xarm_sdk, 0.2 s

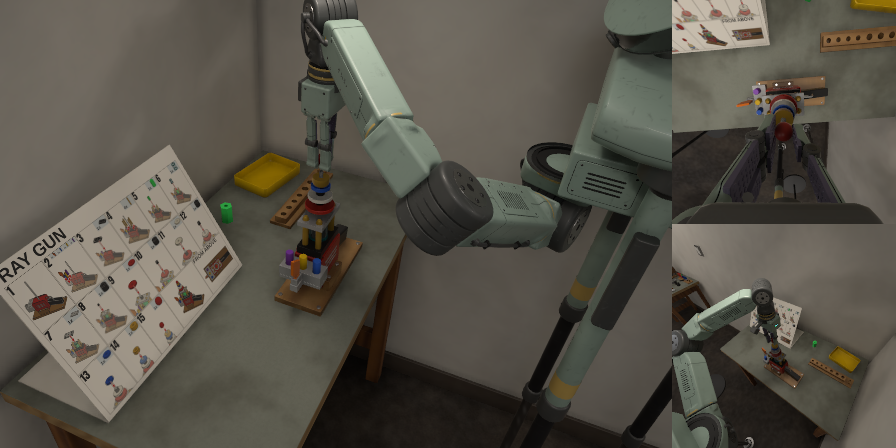R 622 114 1080, 0 0 -100, 0 -100 0, 21. Base. Camera 244 870 1571, 33 -72 -61, -89 -45 6
arm.set_servo_cartesian([622.3, 113.9, 1079.9, -180.0, 0.3, -0.2])
arm.set_gripper_position(147)
base.move(0.0, 0.0, 0.0)

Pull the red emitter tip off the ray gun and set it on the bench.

arm.set_servo_cartesian([610.3, 95.2, 1087.9, -180.0, 0.3, 0.8])
arm.set_gripper_position(60)
base.move(0.1, 0.0, 0.0)
